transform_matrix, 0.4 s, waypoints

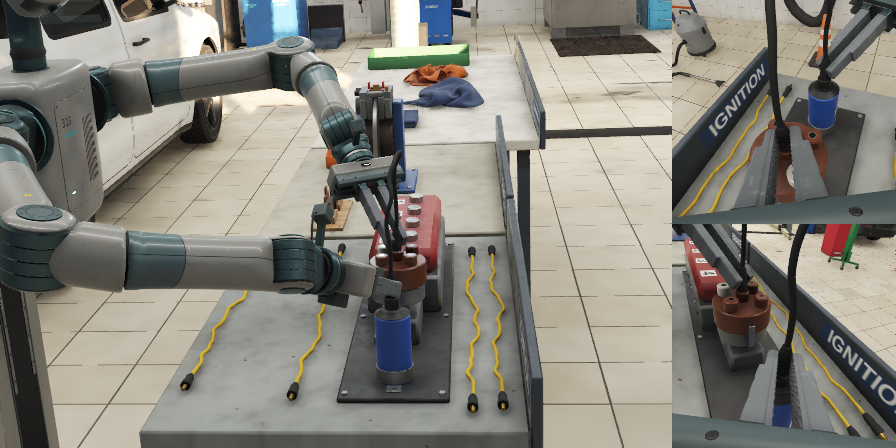R 723 -303 174, 45 77 -44, 86 -51 0, 15. L 725 -130 199, 40 -70 -59, -87 -50 0, 15. Base. Camera 854 -1828 766, -13 95 -30, 99 12 -6
right matrix: 0.225 0.863 0.453 0.723 0.381 -0.505 0.774 -0.303 0.897 -0.001 -0.443 0.174; gripper: 0.015
left matrix: 0.297 -0.868 0.399 0.725 -0.511 -0.497 -0.701 -0.130 0.807 0.004 -0.591 0.199; gripper: 0.015
base: 0.000 0.000 0.000

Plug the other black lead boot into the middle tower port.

right matrix: 0.226 0.864 0.451 0.724 0.386 -0.504 0.773 -0.303 0.895 0.000 -0.447 0.175; gripper: 0.000
left matrix: 0.297 -0.868 0.399 0.725 -0.513 -0.497 -0.699 -0.131 0.805 0.003 -0.593 0.202; gripper: 0.000
